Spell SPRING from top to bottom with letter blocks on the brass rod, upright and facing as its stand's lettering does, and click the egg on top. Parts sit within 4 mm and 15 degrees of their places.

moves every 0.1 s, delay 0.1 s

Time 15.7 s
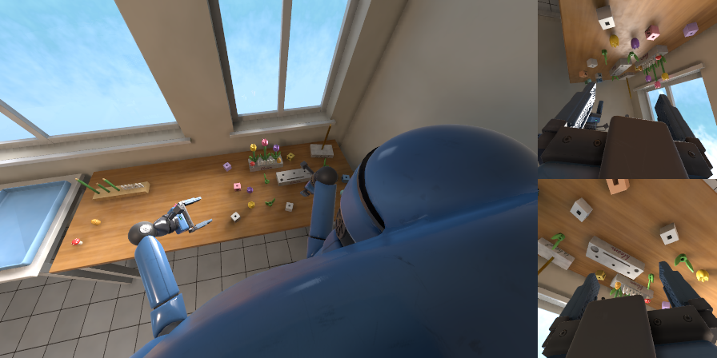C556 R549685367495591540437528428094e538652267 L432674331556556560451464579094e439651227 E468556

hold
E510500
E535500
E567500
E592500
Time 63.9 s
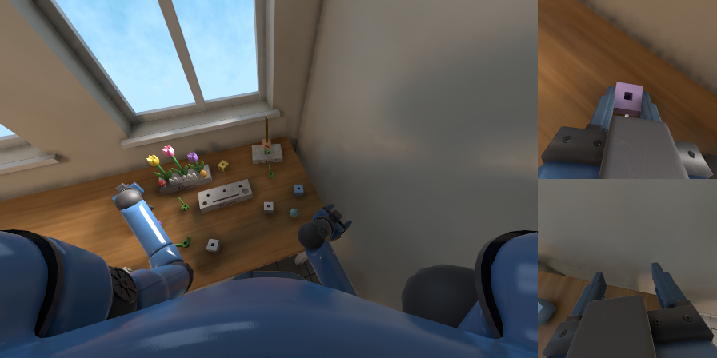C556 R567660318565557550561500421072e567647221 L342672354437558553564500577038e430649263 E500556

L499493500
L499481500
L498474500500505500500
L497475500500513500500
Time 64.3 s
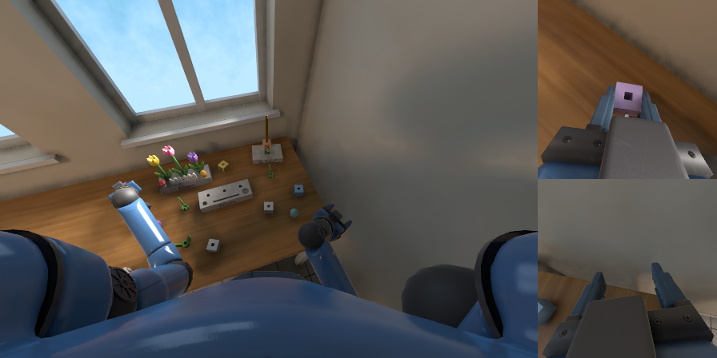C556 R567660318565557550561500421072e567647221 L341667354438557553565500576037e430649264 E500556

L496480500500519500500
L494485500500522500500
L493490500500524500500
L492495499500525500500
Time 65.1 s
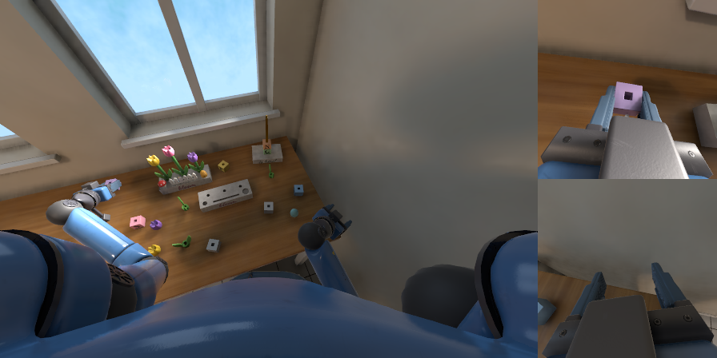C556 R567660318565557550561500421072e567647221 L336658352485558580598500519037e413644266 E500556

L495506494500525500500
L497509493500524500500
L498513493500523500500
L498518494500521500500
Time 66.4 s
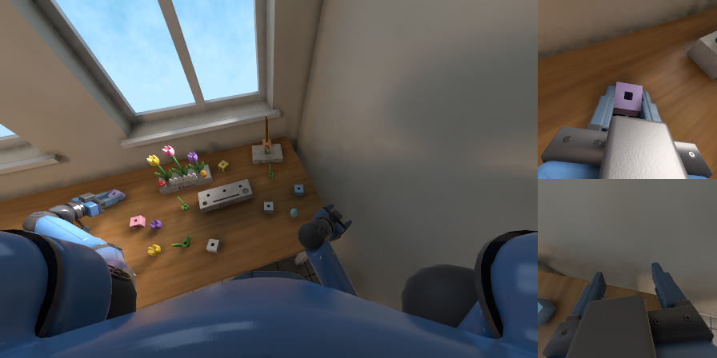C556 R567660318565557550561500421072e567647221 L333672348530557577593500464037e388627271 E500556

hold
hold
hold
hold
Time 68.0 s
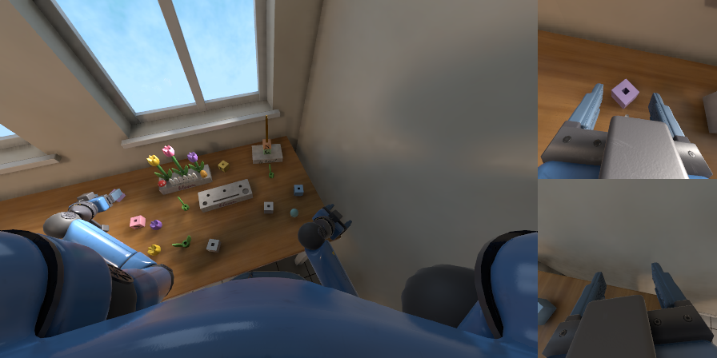C556 R567660318565557550561500421072e567647221 L335661342475559577595500531072e418646261 E500556

L505496501500474500500
L505496501500475499500
L506496501500474499500
L507497501500474500500
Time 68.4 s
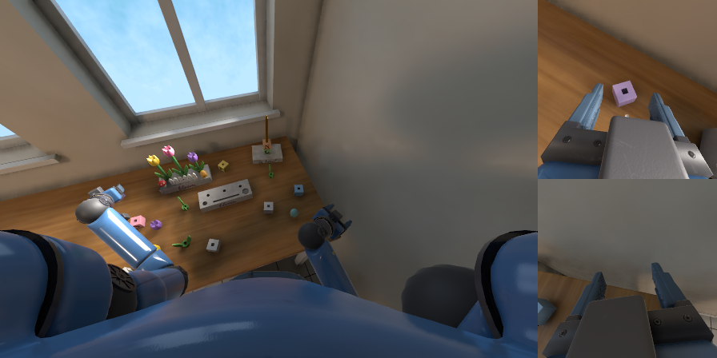C556 R567660318565557550561500421072e567647221 L337659343445560558573500569072e427649260 E500556

L508497501499474500500
L510497501499474499500
L508497500500480500500
L504499499500490500500
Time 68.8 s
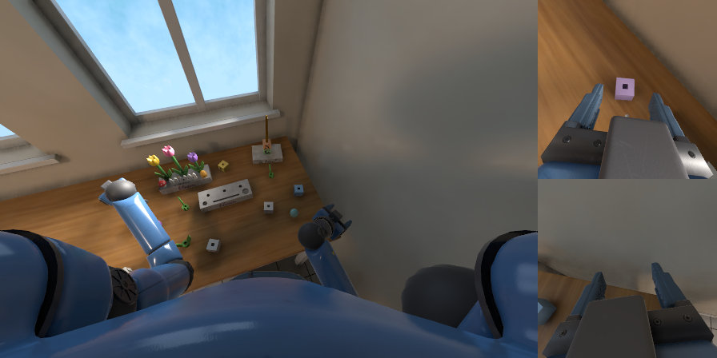C556 R567660318565557550561500421072e567647221 L341657343429561535545500589072e430649264 E500556

hold
hold
hold
hold
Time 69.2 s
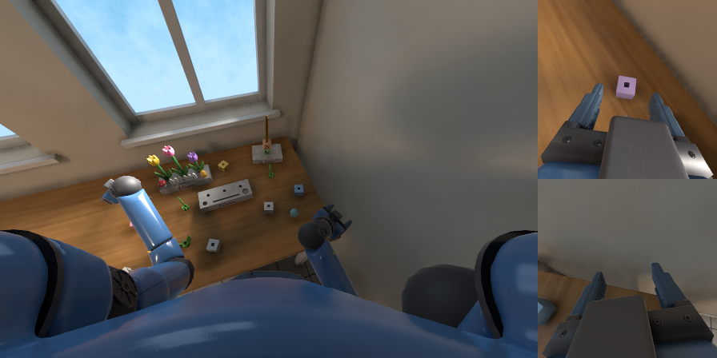C556 R567660318565557550561500421072e567647221 L342657343426561529537500593072e431648266 E500556

L493509503
L486519505
L482525506
L481526507
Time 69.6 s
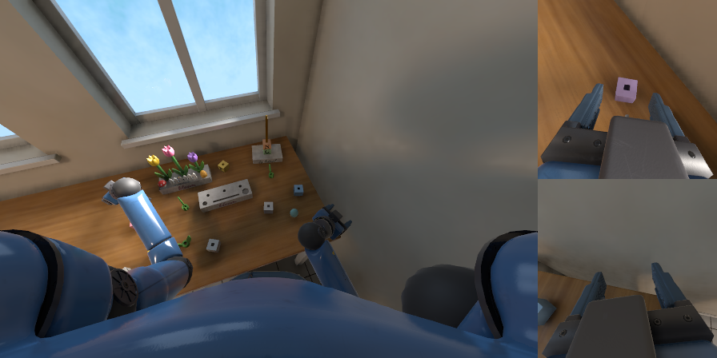C556 R567660318565557550561500421072e567647221 L338663345426561529537500593072e429648267 E500556

L484523506
L488517505
L494509502
hold
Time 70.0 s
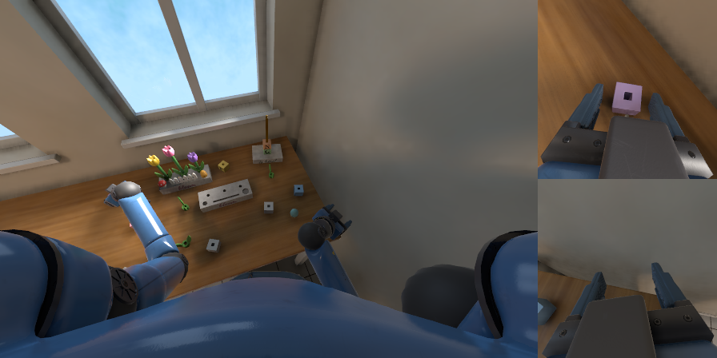C556 R567660318565557550561500421072e567647220 L331672347426561529537500593072e426647269 E500556

hold
L500499500501500500460
L500500500501500500460
L500500500500500500460
hold
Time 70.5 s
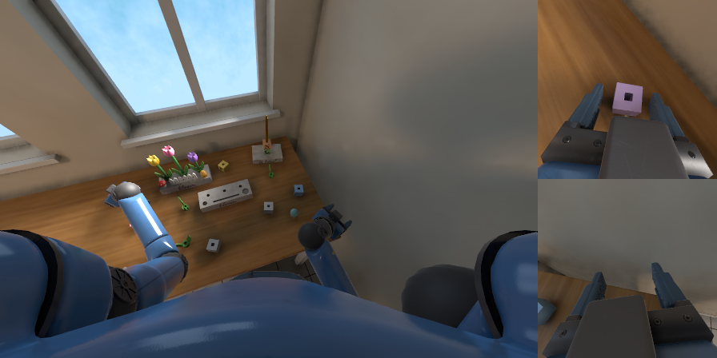C556 R567660318565557550561500421072e567647221 L331672347426560530537499593072e426647269 E500556

L500499500500500500460
L500499500500500500471
hold
hold
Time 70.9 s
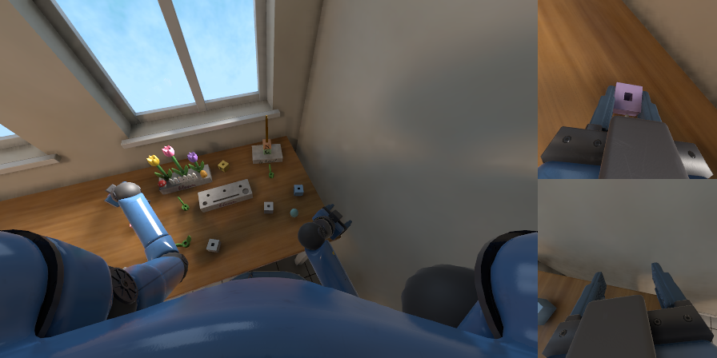C556 R567660318565557550561500421072e567647221 L331672347426560529537500593038e426647269 E500556

L500497500
L502485501
L504470503500501500500
L512459507499507500500
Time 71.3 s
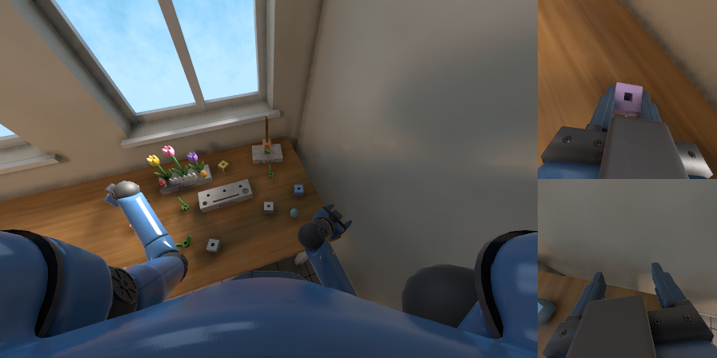C556 R567660318565557550561500421072e567647221 L331669347426560529537500593037e426646270 E500556

L521453512499513500500
L529451517500518500500
L534451520501521500500
L537453522500522500500
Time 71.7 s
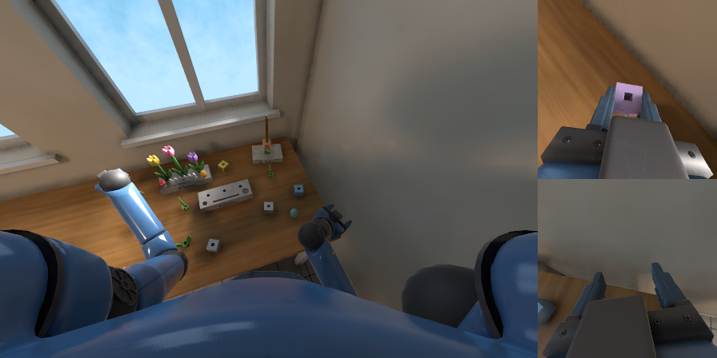C556 R567660318565557550561500421072e567647221 L340649352432561542553500585037e425646271 E500556

L539454523500523500500
L542455523500525500500
L543457522500526499500
L546459523500526499500
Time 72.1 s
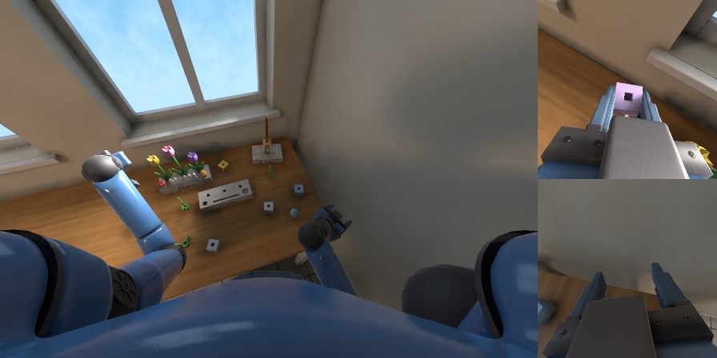C556 R567660318565557550561500421072e567647221 L355631361448560560576500565037e423644276 E500556

L549463523500527500500
L552468523500527500500
L554473523500527499500
L556479523500528499500
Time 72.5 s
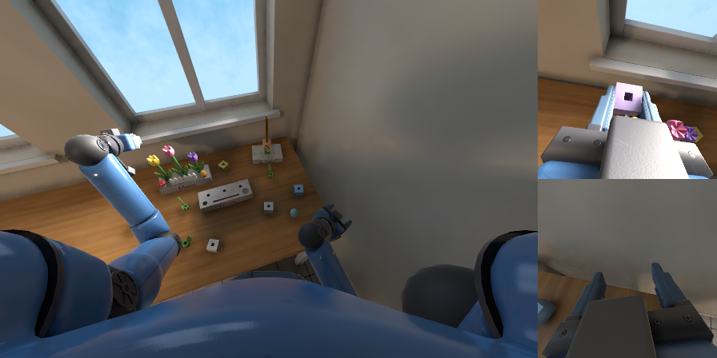C556 R567660318565557550561500421072e567647221 L379612372479560577597501525037e419639285 E500556

L557484521500527499500
L558488520500527499500
L559493520500527500500
L560497519501527500500
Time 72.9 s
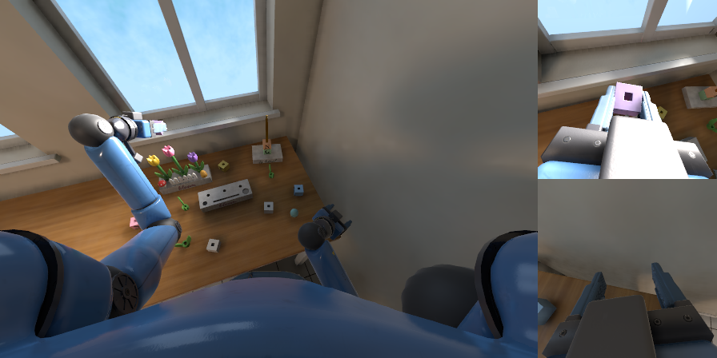C556 R567660318565557550561500421072e567647221 L405605381512561579599500484037e419634294 E500556

L560500518500527499500
L560501518500527499500
L561502518500527499500
L561502517500526499500
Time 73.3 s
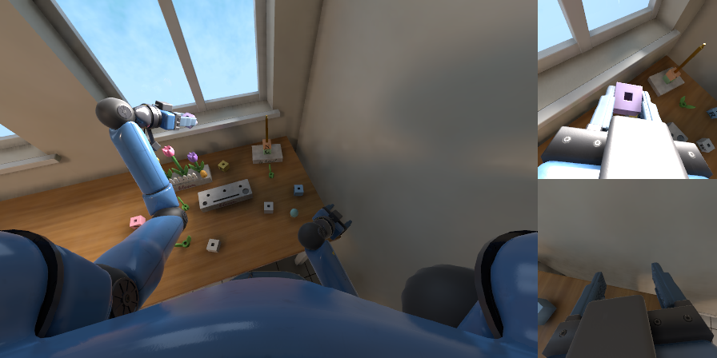C556 R567660318565557550561500421072e567647221 L431604389543560567584500446037e424630302 E500556

L562502517500526500500
L561502517500526500500
L561502517500525499500
L560502517500523499500
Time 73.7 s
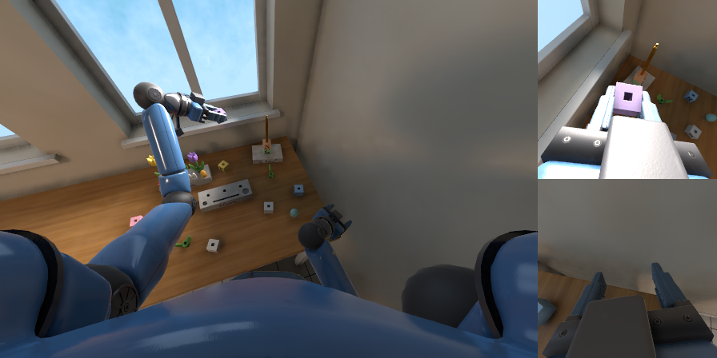C556 R567660318565557550561500421072e567647221 L459605396566560544555500417037e432623312 E500556

L559501517500522500500
L556501516500520500500
L551502514500517500500
L542502512500513500500
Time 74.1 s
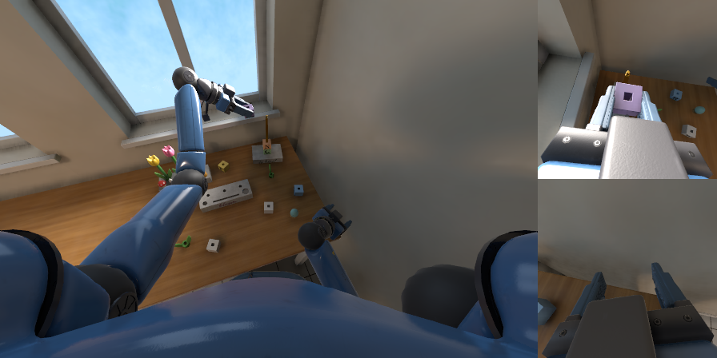C556 R567660318565557550561500421072e567647220 L485606403578560519524500403037e442610323 E500556

L531501510500509500500
L516501505500505500500
L505500501
hold
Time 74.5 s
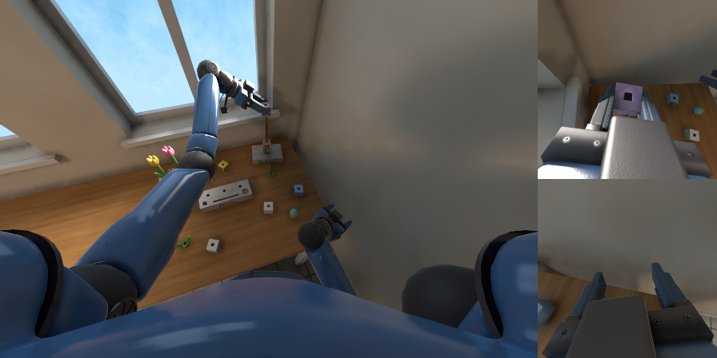C556 R567660318565557550561500421072e566647220 L499607407580560506508500400037e449599328 E500556

hold
L500503500
L501506501
L501509501
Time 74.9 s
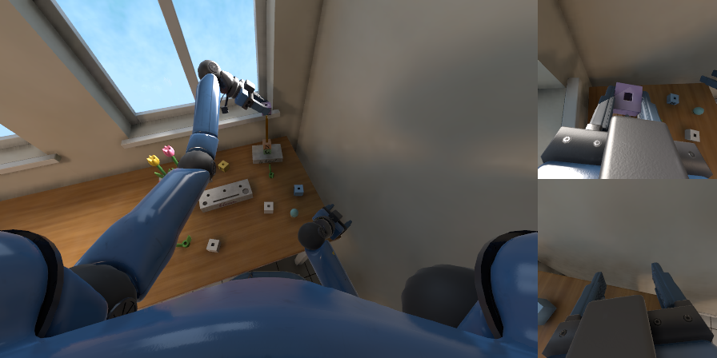C556 R567660318565557550561500421072e567647221 L499607407580560506508500400037e449599328 E500556

L500512500
L500514499
L500517499
L500528500
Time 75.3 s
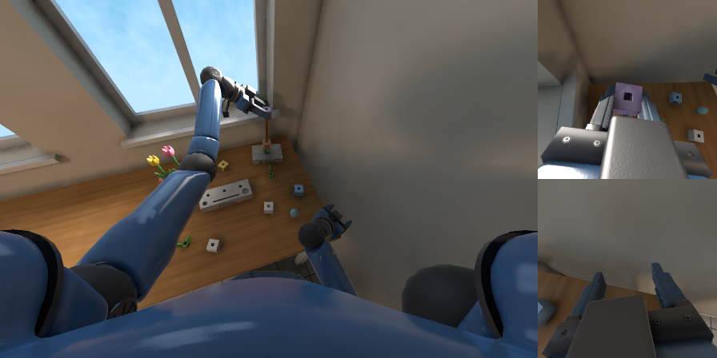C556 R567660318565557550561500421072e567647221 L500612407580560506508500400037e449601327 E500556

L500538500
L500543500
L500544500
L500544500
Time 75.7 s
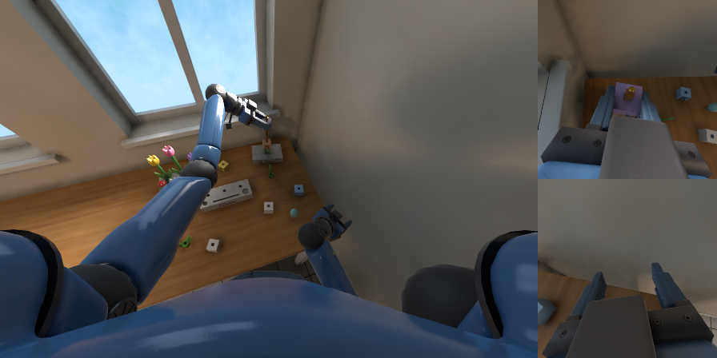C556 R567660318565557550561500421072e567647221 L500625407580560506508500400037e449606325 E500556

L500541500
L500530500
L500517500
L500507500
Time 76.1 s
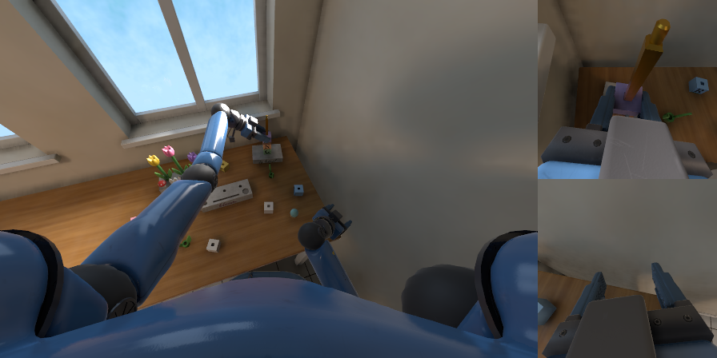C556 R567660318565557550561500421072e567647220 L500645407580560506508500400037e449608324 E500556

hold
L500500500
hold
L500500500500500500535
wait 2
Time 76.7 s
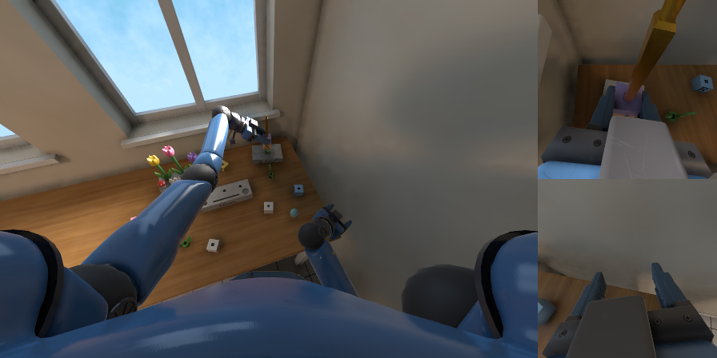C556 R567660318565557550561500421072e567647221 L500647407580560507508500400037e449608324 E500556

hold
hold
hold
L498498499
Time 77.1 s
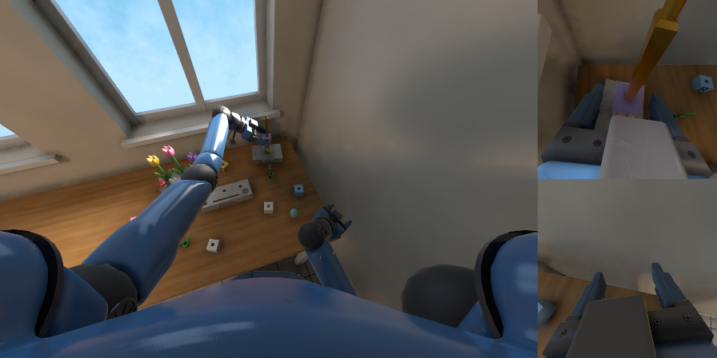C556 R567660318565557550561500421072e567647221 L500647407580560507508500400072e449608324 E500556

L489492499
L479485496
L475477487
L478474477
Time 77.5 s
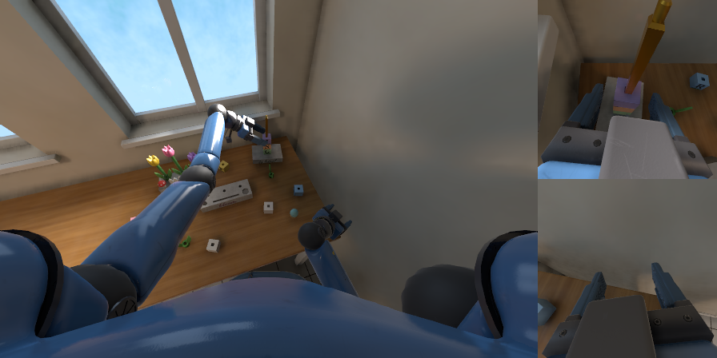C556 R567660318565557550561500421072e566647220 L496645407580560507508500400072e446610323 E500556

L492480463500501501500
L509490452
L522503451499502501500
L530514455499502502500
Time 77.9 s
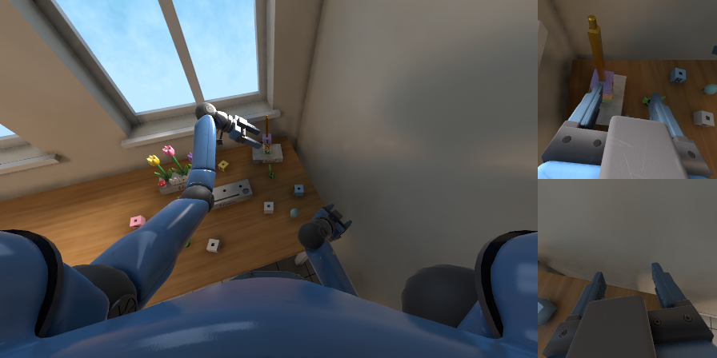C556 R567660318565557550561500421072e567647220 L490636394579561507508501400072e445624311 E500556

L533521458499502502500
L535523460500503502500
L535524461500503502500
L534524462499502502500
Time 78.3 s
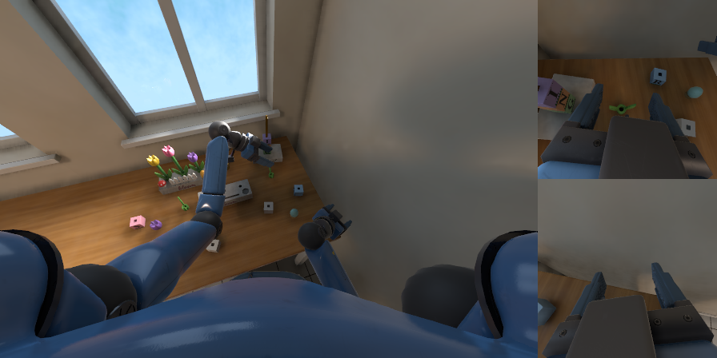C556 R567660318565557550561500421072e567647221 L505644372577564504505500400072e451636296 E500556

L532523466500502502500
L529521470500502502500
L523517475
L517512482500501501500
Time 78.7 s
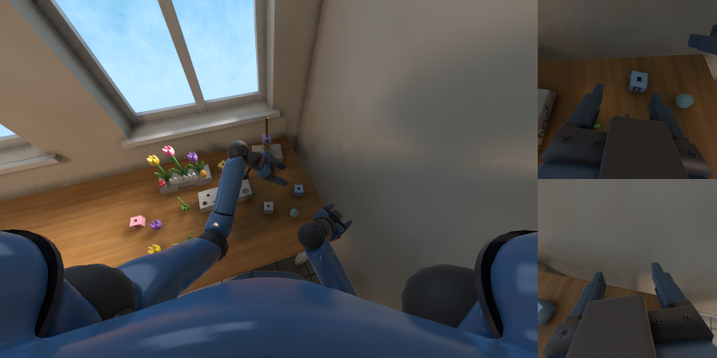C556 R567660318565557550561500421072e567647221 L519654357575566502502500400072e455643284 E500556

L509506490
L502502497
hold
hold
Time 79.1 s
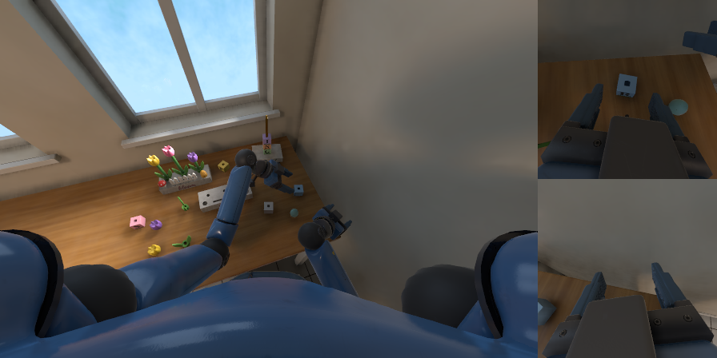C556 R567660318565557550561500421072e567647221 L523657352574567501502500400072e456645280 E500556

L507509500
L514519500
L517525500
L518526500
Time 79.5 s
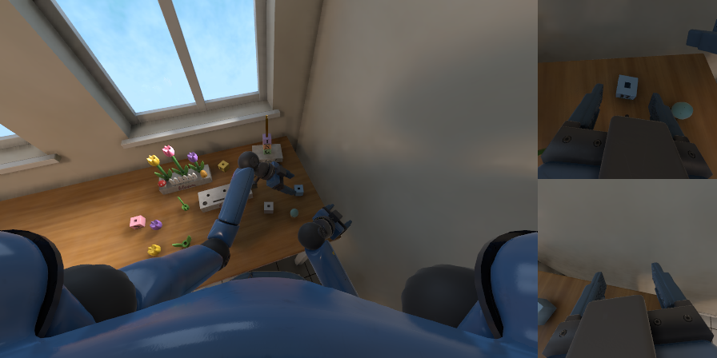C556 R567660318565557550561500421072e567647221 L527662352574567501501500400072e457645279 E500556

L516522500
L512517500
L506509500
hold
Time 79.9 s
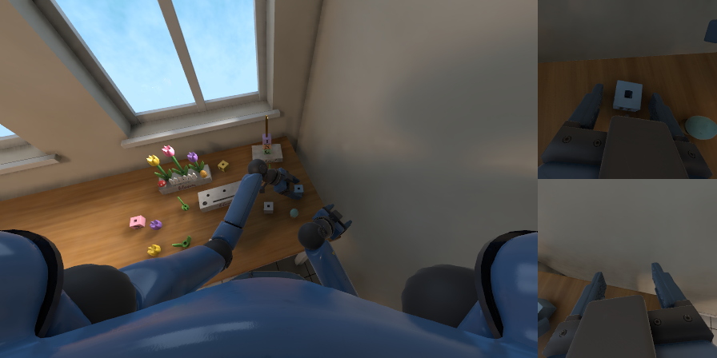C556 R567660318565557550561500421072e567647221 L533672352574567501502500400072e459645279 E500556

hold
L500500500500500500460
L500500500500500500460
L500499500500500500460
hold
L500500500500500500460
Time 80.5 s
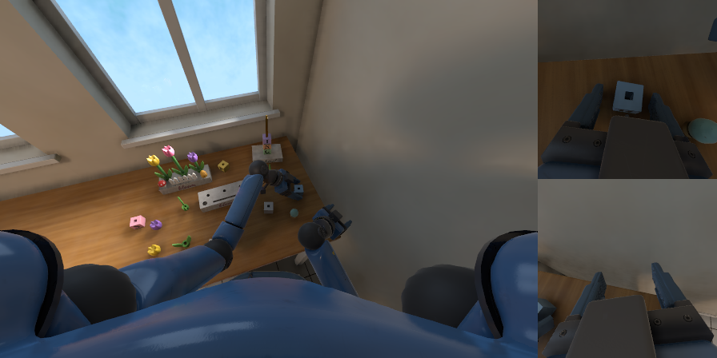C556 R567660318565557550561500421072e567647221 L534672352574567501502500400069e459645279 E500556

L500500500500500500470
hold
hold
L500497500
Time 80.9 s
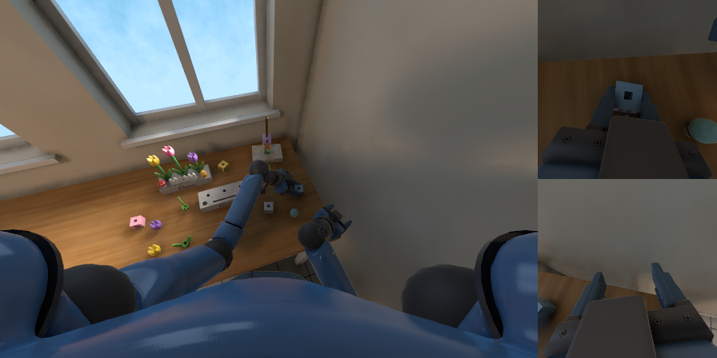C556 R567660318565557550561500421072e567647221 L534672352574567501502500400037e459645279 E500556

L499485501
L497472504500499500500
L492462511500491500500
L487457519500483500500
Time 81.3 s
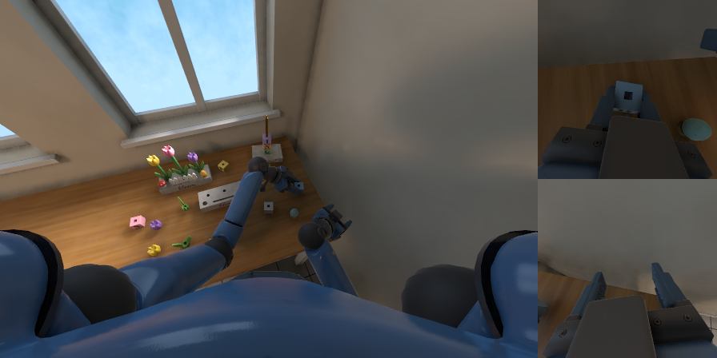C556 R567660318565557550561500421072e567647221 L533666353574567502502500400037e459644280 E500556

L484457524500478500500
L482461527500475500500
L480465527500475500500
L480467527500475499500
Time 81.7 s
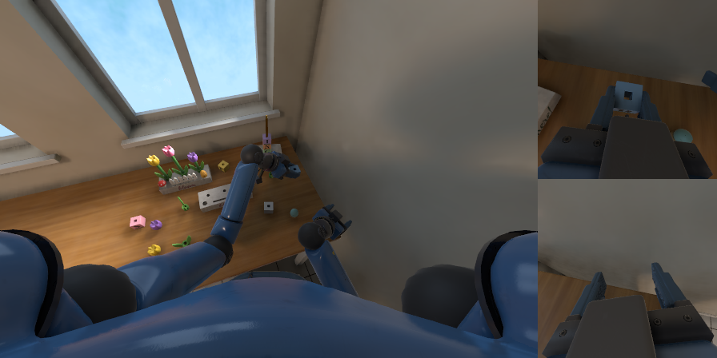C556 R567660318565557550561500421072e567647221 L526648363570567525534500406037e459643282 E500556

L480469527500474499500
L480470526500474500500
L480469525500474501500
L480470525501474501500
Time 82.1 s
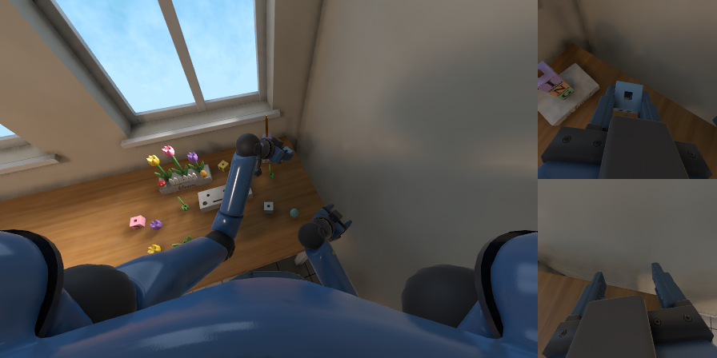C556 R567660318565557550561500421072e567647221 L517633375555567550568499426037e461641286 E500556

L479470525501474500500
L479470526500474500500
L479470527500474500500
L479470529500475500500
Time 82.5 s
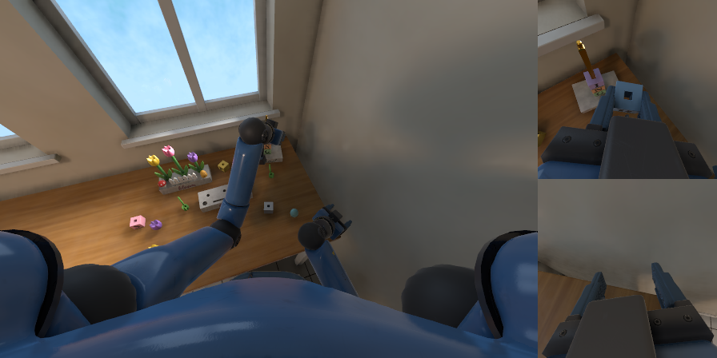C556 R567660318565557550561500421072e567647221 L508620387531567568591500459037e466635294 E500556

L479472532500475500500
L481475534500476501500
L488486532500481501500
L495496526501487500500
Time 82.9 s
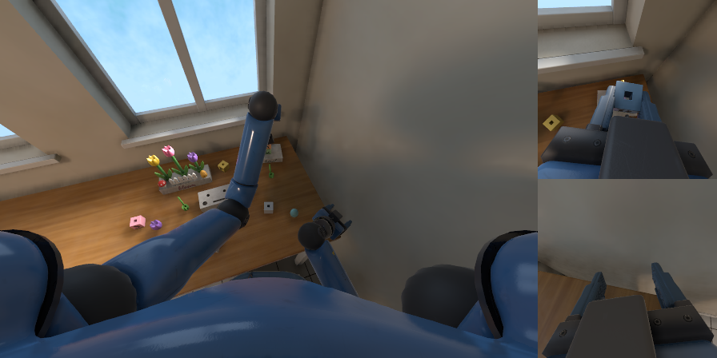C556 R567660318565557550561500421072e567647221 L500609399507567574600499492037e473624306 E500556

L499500514501494500500
L500501504
hold
hold
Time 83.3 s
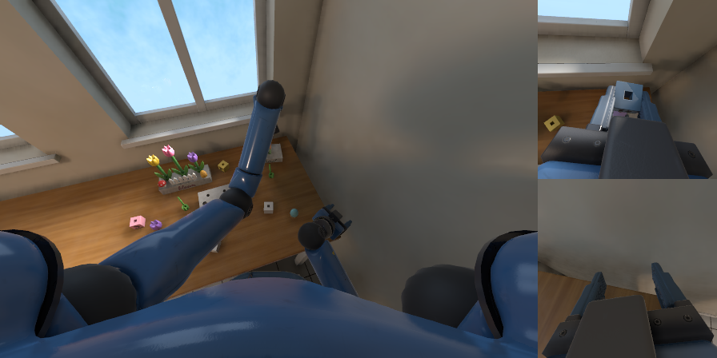C556 R567660318565557550561500421072e567647220 L498607408494567574600500508037e475619309 E500556

L501503500
L501507500
L501510499
L500512499
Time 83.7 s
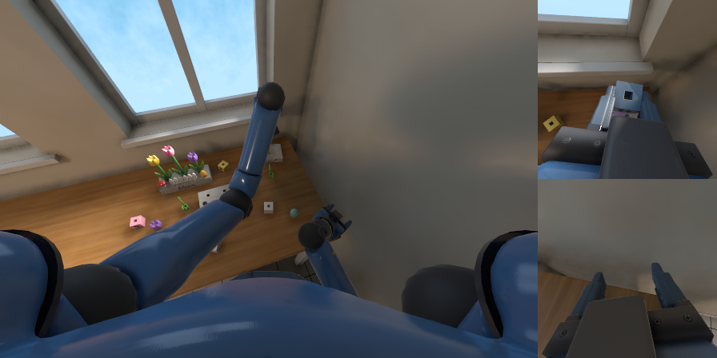C556 R567660318565557550561500421072e567647221 L498608408494567574600500508037e475620309 E500556

L500514500
L500517500
L500529500
L500542500
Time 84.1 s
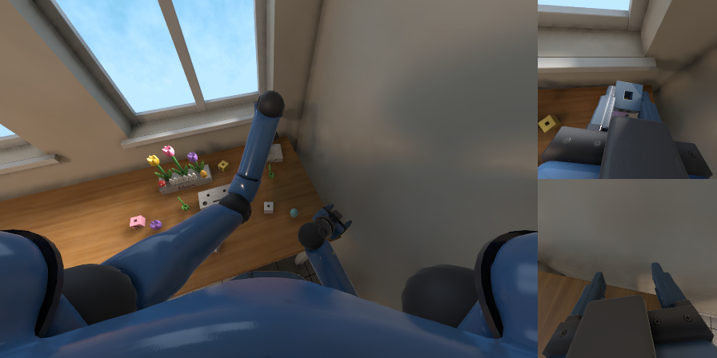C556 R567660318565557550561500421072e567647221 L498615408494567574600500508037e474623307 E500556

L500546500
L500544500
L500532500500500500500
L500518500
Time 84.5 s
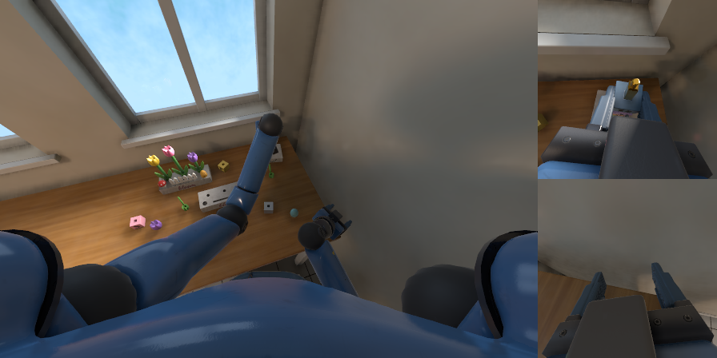C556 R567660318565557550561500421072e567647221 L498634408494567574600500508037e471630300 E500556

L500508500
hold
hold
L500500500500500500535
hold
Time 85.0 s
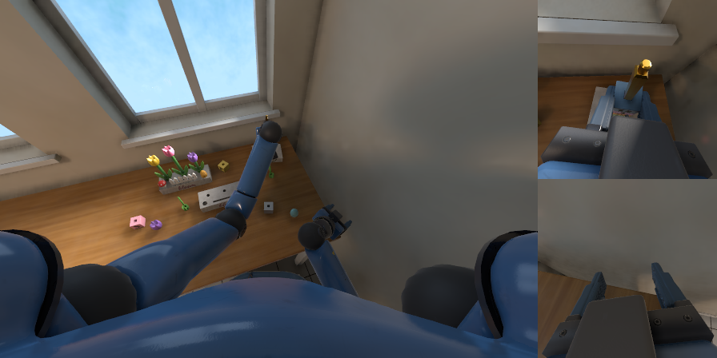C556 R567660318565557550561500421072e567647221 L498639408494567574600500508037e470631298 E500556

hold
hold
hold
hold
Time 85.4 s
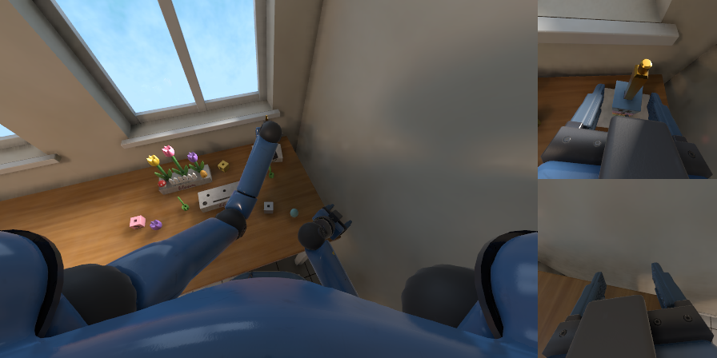C556 R567660318565557550561500421072e567647221 L498639408494567574600500508073e470631298 E500556

R493498503500497500500 L499495493
R479497510499493501500 L499488482
R465495518498488502500 L492486472
R455493523498483502500 L478490465500499500500
